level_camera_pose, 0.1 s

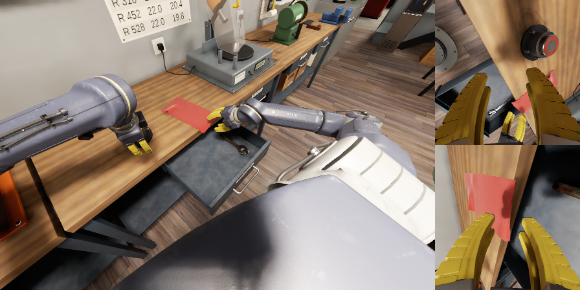R -16 553 571, -64 64 42, 53 77 -36, 47. L -261 414 339, -19 93 33, -47 -38 80, 67. Camera 1477, 0 79 61, 100 0 0
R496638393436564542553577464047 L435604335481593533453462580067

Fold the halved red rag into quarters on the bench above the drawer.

R492642395437565543554576464046
